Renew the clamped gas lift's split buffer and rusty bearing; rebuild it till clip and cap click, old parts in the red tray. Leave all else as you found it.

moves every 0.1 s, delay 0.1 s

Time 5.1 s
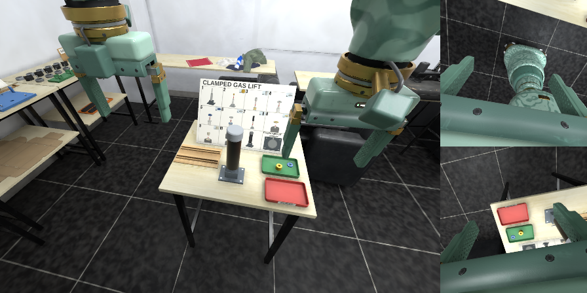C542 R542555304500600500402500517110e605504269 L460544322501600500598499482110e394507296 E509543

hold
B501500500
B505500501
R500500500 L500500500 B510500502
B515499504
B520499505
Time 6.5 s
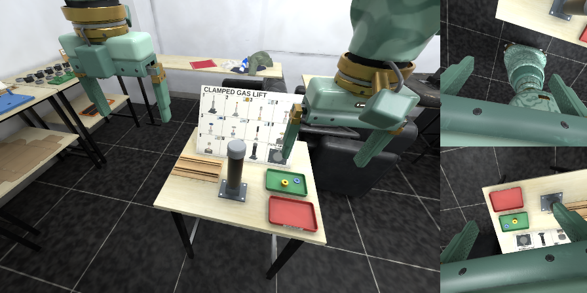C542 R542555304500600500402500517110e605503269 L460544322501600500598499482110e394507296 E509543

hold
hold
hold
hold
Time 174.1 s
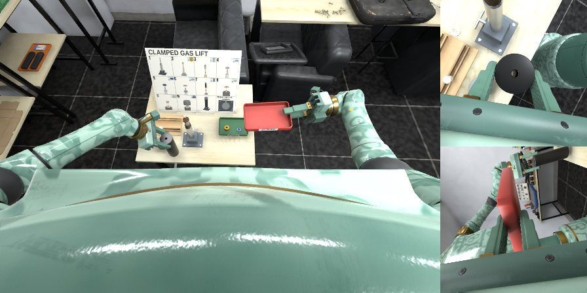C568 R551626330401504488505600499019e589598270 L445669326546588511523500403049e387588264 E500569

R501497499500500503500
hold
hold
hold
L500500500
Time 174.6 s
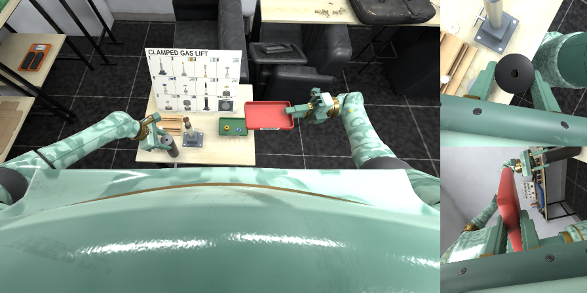C568 R551625330401502488502600499019e589598271 L445671326546588511523500403049e387589264 E500569

L500501500
L500502500500501499500
L500502499
L500502499500500500500
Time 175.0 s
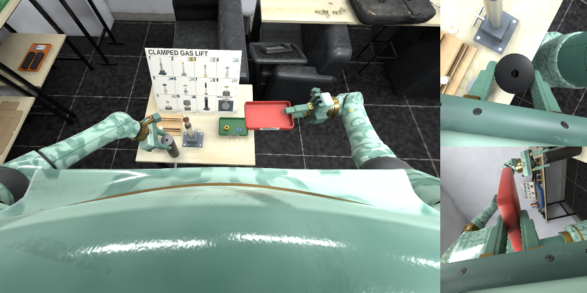C568 R551625330401502488502600499019e589598271 L445672326546588511522500402049e388589264 E500569

L500502499
L500502499
L500498499
hold
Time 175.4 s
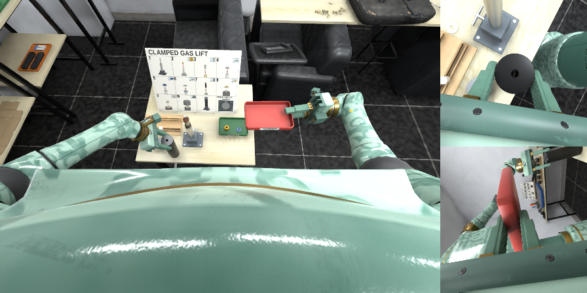C568 R551625330401502488502600499019e589598271 L445672326546588511522500403049e388589264 E500569

hold
L500499500
hold
hold
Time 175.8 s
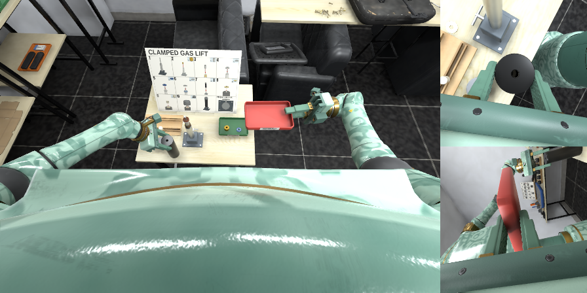C568 R551625330401502488502600499019e589598271 L445672326546588511522500403049e388589264 E500569

hold
L500501500500500500525
hold
hold
hold
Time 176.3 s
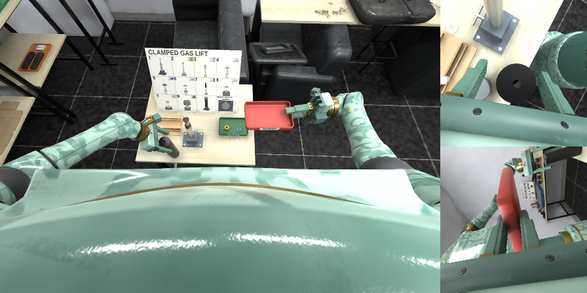C568 R551625330401502488502600499019e589598271 L445673326546588511522500403074e388590265 E500569

hold
hold
hold
hold
L496491498
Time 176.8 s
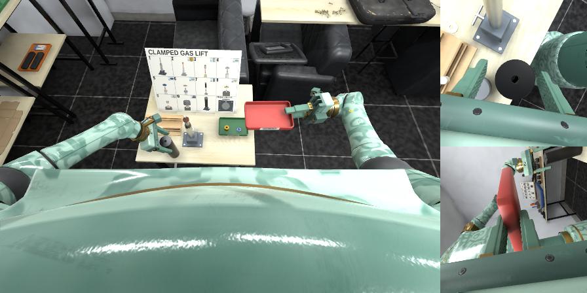C568 R551625330401502488502600499019e589598271 L445673326546588511522500403074e388590264 E500569

L491482498
L486475498
L485473500500501501500
L483475506500503506500
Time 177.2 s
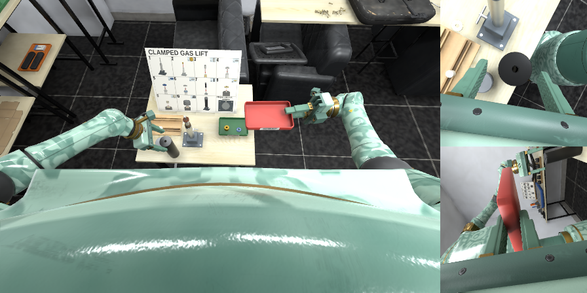C568 R551625330401502488502600499019e589598271 L440664326545589511522500402074e382584263 E500569

L481478512499506511500
L480479517498508514500
L478479519498508515500
L478479519498509515500
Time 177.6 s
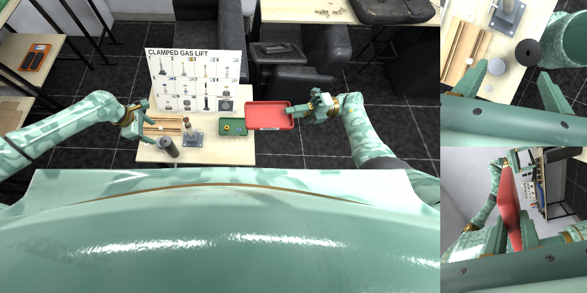C568 R551625330401502488502600499019e589598271 L432655332530595506512502401074e380578269 E500569

L477478519498509516500
L478478519499509516500
L479479519499508515500
L483483515499506512500
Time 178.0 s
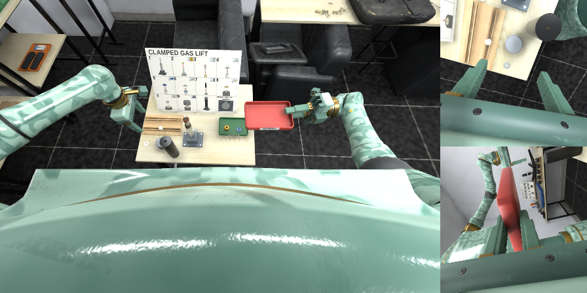C568 R551625330401502488502600499019e589598271 L423646340509600502499502400074e382574278 E500569

L488488511499504509500
L493494505499502505500
hold
hold
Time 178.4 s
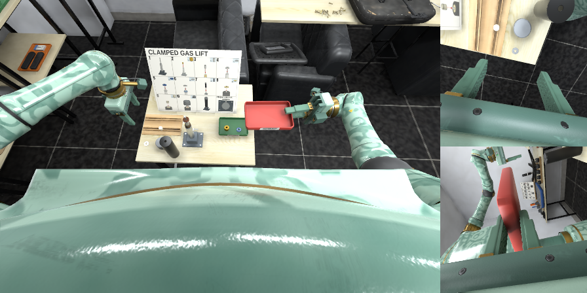C568 R551625330401502488502600499019e589598271 L420643343500600500496500400074e383573281 E500569

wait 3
R500500500
R500502500 L500499499
R500504499e500505499 Le499503500
R500505499e501508498 L500499500
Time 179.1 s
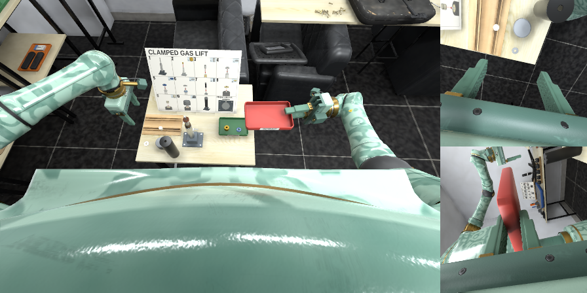C568 R551625330401502487502600499019e589598271 L420642342500600500495500400074e383573281 E500569

R500507499e501510498 Le497505501
R500508500e500509500 Le497504501
R500510500e500511500 Le497506501
R500511500e500513500 Le497507501
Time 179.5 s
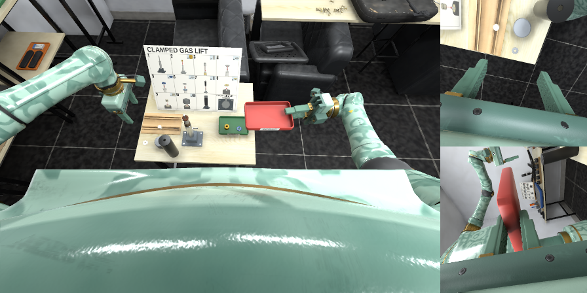C568 R551625330401502488502600499019e589598271 L420638342500600500495500400074e381571281 E500569

R500513500e501515499 L500499500e496508502
R500515499e501516499 Le496508502
R500516499e501517499 L500499500e496509502
R500517500e500519500 Le496510502
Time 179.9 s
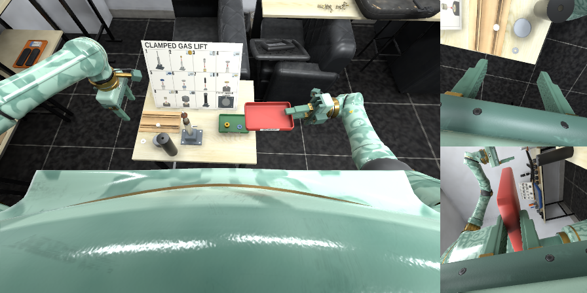C568 R551625329401502488502600499019e590598270 L420631342500600500496500400074e380568281 E500569

R500519500e500520500 Le495511502
R500520500e501521499 Le495511503
R500520499e501522499 L500499500e495511503
R500521499e500523499 Le496511503
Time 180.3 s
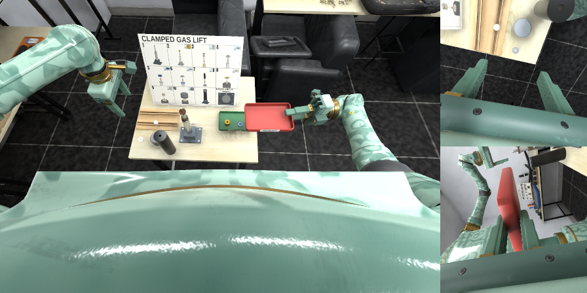C568 R551625328401502488502600499019e590598269 L420623340500600500495500400074e378564281 E500569

R500522500e500522500 Le496511503
R500523500e500522500 Le496511503
R500523500e500522500 L500500501e496512504
R500523499e500523500 Le496512504
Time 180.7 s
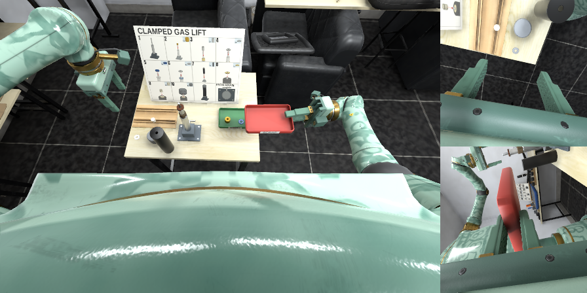C568 R551626327401502488502600499019e590599267 L420614339501600500495500400074e376560281 E500569

R500524499e500523500 Le496511504
R500523500e501523500 Le496511504
R500522500e501523499 L500500500500500500500e496512504
R500521500e502523499 Le496512504
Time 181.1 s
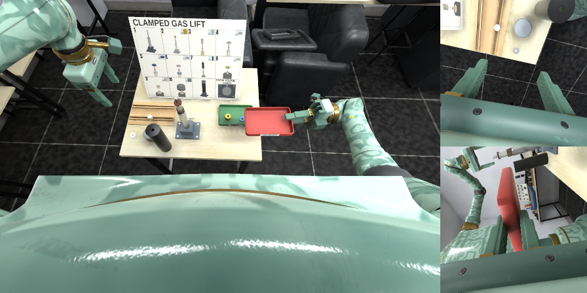C568 R551627325401502487502600499019e590599266 L420605337500600500495500400074e374555280 E500569

R500521499e501523499 Le497511504
R500520499e501523499 Le497511505
R500520500e501523499 Le497511505
R500521500e502523499 Le497511505
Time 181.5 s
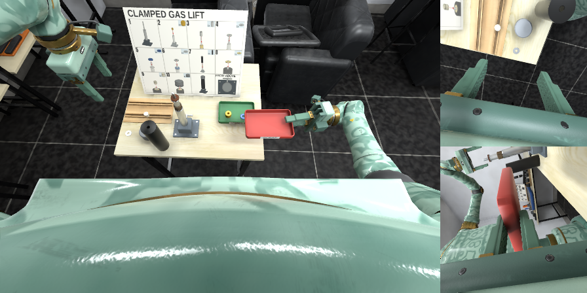C568 R551627323401502488502600499019e591600263 L420596335500600500495500400074e373551280 E500569

R500521500e502523499 Le497511505
R500520500e502523499 Le498511505
R500519500e502523498 Le498511506
R500518499e502523498 L500500500e498510506
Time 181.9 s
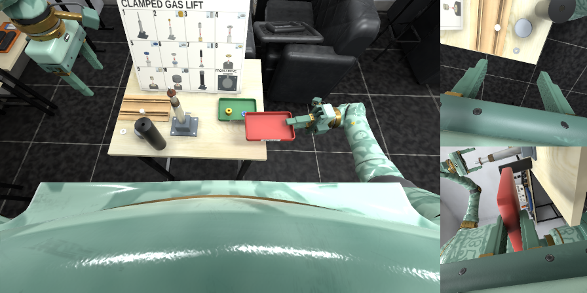C568 R551626320401502487502600499019e591600260 L420587332500600500495500400074e372547279 E500569

R500518499e503523497 L500500501500500500500e498510506
R500516500e503522498 Le498510506
R500515500e503519499 Le499509505
R500513500e502515499 Le499507504
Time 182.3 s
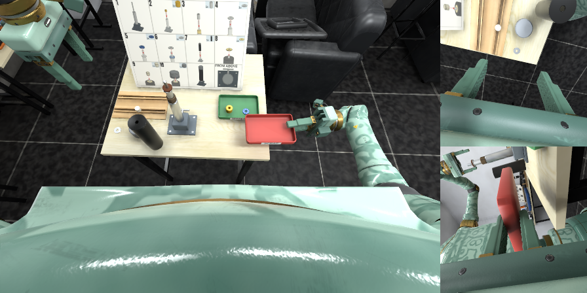C568 R551625317401502488502600499019e593601256 L420578329500600500495500400074e371542278 E500569

R500512499e501513499 Le499506503
R500510499e501511500 Le499505503
R500509500e501510500 L500501500e499505502
R500507500e501508500 Le500504502
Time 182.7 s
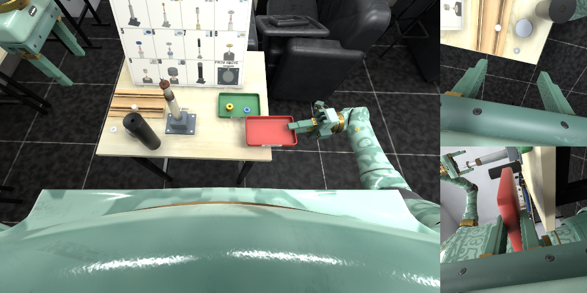C568 R551624315401502488502600499019e593601254 L420574328500600500495500400074e370539278 E500569

R500505499e501506500
R500503499e501504500
R500502499
hold
